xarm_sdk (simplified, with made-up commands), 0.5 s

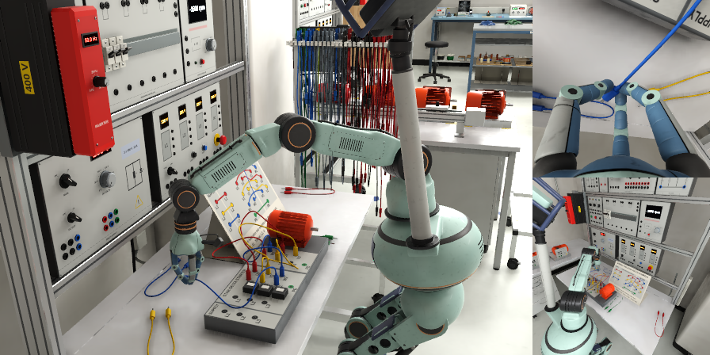R 497 432 73, 0 6 -100, 23 97 6, 6, tips 0 -21 146, 5 1 147, -5 2 148. Base. Camera -184 1589 881, 33 -87 -36, -94 -34 -3
arm.set_servo_cartesian([497.0, 432.3, 73.5, 176.7, -0.6, 166.5])
arm.set_gripper_position(33)
arm.move_thumb(0.0, -21.2, 145.9)
arm.move_index(5.5, 0.6, 147.4)
arm.move_middle(-5.2, 2.2, 147.9)
base.move(0.0, 0.0, 0.0)

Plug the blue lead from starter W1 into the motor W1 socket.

arm.set_servo_cartesian([485.6, 420.7, 132.4, 158.5, -14.3, 134.9])
arm.set_gripper_position(99)
arm.move_thumb(0.0, -5.7, 138.9)
arm.move_index(-17.9, -10.1, 130.3)
arm.move_middle(18.9, -10.9, 129.8)
base.move(-0.1, 0.0, 0.0)
